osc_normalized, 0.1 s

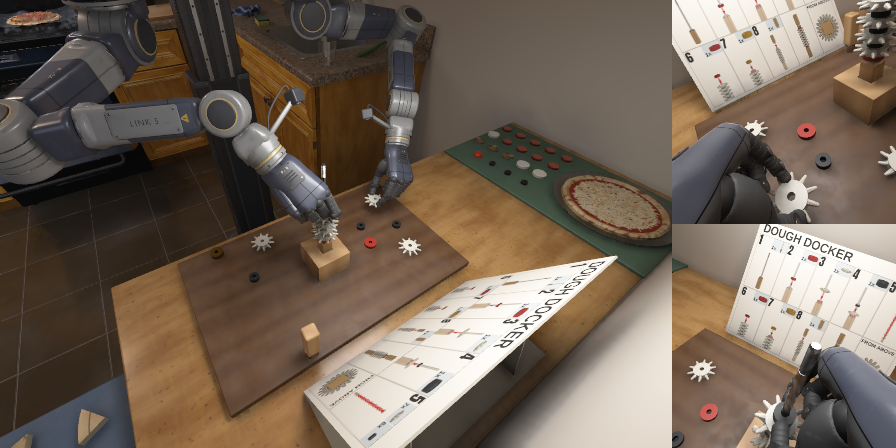R 520 -9 184, -6 41 -91, 99 14 0, 8, tips 18 30 107, 18 61 109, 6 45 63, -10 42 56, -22 42 51. L 447 193 68, -9 -39 -91, -97 23 0, 17, tips 15 -22 125, 15 -65 126, 6 -44 72, -10 -40 64, -21 -39 57. Base. Camera 878 -225 584, -57 39 -72, 55 84 2

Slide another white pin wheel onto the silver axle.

[0.000, -0.002, -0.006, 0.000, 0.000, 0.000, 1.00, 0.000, 0.000, 0.000, 0.000, 0.000, 0.000, 0.000, 0.000, 0.000, 0.000, 0.000, 0.000, 0.000, 0.000, 0.000, -0.001, -0.001, 0.031, 0.000, 0.000, 0.000, 0.95, -0.001, 0.013, 0.004, -0.004, -0.006, 0.008, 0.000, -0.001, -0.008, 0.000, 0.000, -0.008, 0.000, 0.000, 0.000, 0.000, 0.000, 0.000]
